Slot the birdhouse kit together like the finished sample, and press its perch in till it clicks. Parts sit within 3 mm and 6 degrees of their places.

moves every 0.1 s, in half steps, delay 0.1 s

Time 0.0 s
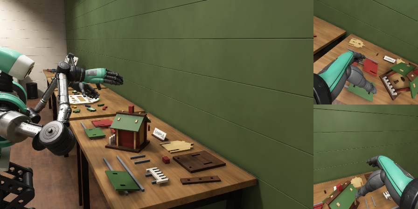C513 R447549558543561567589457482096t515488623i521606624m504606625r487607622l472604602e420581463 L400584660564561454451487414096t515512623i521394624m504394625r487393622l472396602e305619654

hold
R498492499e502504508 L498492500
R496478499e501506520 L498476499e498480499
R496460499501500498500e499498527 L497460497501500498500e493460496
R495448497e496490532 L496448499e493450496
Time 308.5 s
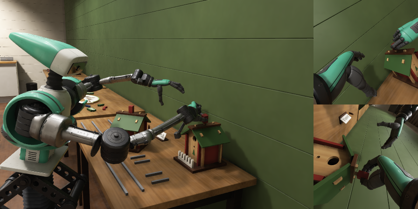C513 R557588557579536549455481587019t515529624i523562625m506563625r489542556l478542551e469585459 L524572600554584495417555507096t515518620i521389622m504389623r487388619l472391599e407563650

R503496514471500509500
R503498514473500509500
R501498510481500505500
R500496506488500503500
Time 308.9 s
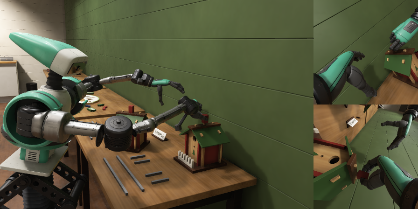C513 R558588559577549541455496589019t515529624i523562625m506563625r489542556l478542551e471575465 L524572600554584495417555507096t515518620i521389622m504389623r487388619l472391599e407563650

R500498502
R500498502498500500500
hold
hold
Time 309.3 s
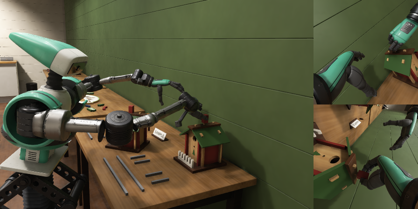C513 R558588560576553538456500590019t515529624i523562625m506563625r489542556l478542551e471572468 L524572600554584495417555507096t515518620i521389622m504389623r487388619l472391599e407563650

hold
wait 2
R498506499
R498514500
R500514500
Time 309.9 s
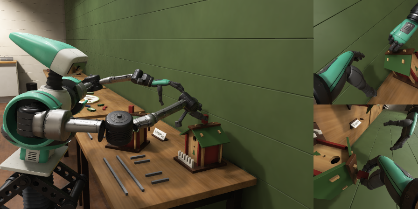C513 R558589560576553538456500590019t515529624i523562625m506563625r489542556l478542551e471573468 L524572600554584495417555507096t515518620i521389622m504389623r487388619l472391599e407563650

R500510500
R500506500
hold
hold
hold
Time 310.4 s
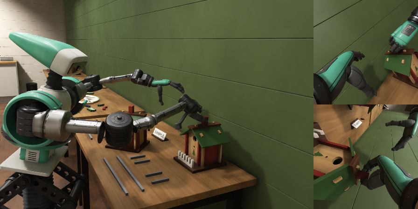C513 R558591560576552538456500590019t515528624i523562625m506563625r489542556l478542551e471574468 L524572600554584495417555507096t515518620i521389622m504389623r487388619l472391599e407563650

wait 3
Rt500509498i500495499m500496499
Rt499500500i500499500m500499500
Rt500499500i500501500m500501500
Rt500499500i500502500m500502500
Rt501499500i500503500m500503500
Rt501498500i500503500m500503500
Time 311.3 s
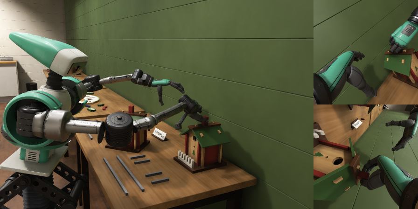C513 R558591560576553538456500590023t514526625i524564626m506564625r489542556l478542551e471574468 L524572600554584495417555507096t515518620i521389622m504389623r487388619l472391599e407563650

Rt501493500i500508500m500508500r500500503l501498502
Rt500494500r500499503l500499502
Rt500496500i500506500m500506500r500498507l500499504
Rr500500504l500499503
